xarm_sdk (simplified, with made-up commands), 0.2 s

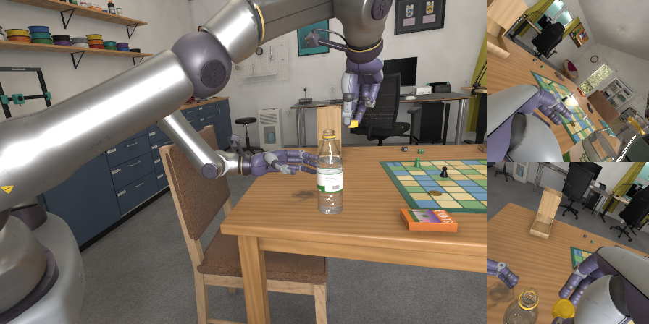R 701 -336 993, -5 17 -98, 96 27 -1, 25, tips 17 30 137, 24 71 138, 6 72 137, -11 28 71. L 679 -209 863, 13 -99 -11, -99 -13 2, 93, tips 17 3 137, 28 -106 138, 6 -107 138, -17 -107 134. Camera 123 -700 1099, 57 78 -28, 79 -61 -10
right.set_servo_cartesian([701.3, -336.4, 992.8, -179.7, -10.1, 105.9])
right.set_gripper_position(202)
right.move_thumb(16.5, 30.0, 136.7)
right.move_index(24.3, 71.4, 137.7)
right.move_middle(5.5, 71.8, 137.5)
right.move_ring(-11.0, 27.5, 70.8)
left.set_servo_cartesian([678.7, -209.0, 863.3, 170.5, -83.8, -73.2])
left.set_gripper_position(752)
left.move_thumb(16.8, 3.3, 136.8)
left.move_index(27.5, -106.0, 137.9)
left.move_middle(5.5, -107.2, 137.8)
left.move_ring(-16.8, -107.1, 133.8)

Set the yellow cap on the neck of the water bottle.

right.set_servo_cartesian([701.2, -336.2, 993.0, -179.7, -10.1, 106.0])
right.set_gripper_position(85)
right.move_thumb(17.4, 39.2, 134.4)
right.move_index(24.3, 66.1, 136.3)
right.move_middle(5.5, 68.5, 136.3)
right.move_ring(-10.9, 27.5, 71.5)
left.set_servo_cartesian([677.3, -220.5, 849.7, 151.0, -88.3, -51.7])
left.set_gripper_position(755)
left.move_thumb(16.9, 3.6, 136.7)
left.move_index(27.6, -105.3, 138.5)
left.move_middle(5.5, -106.3, 137.8)
left.move_ring(-17.0, -106.9, 133.8)
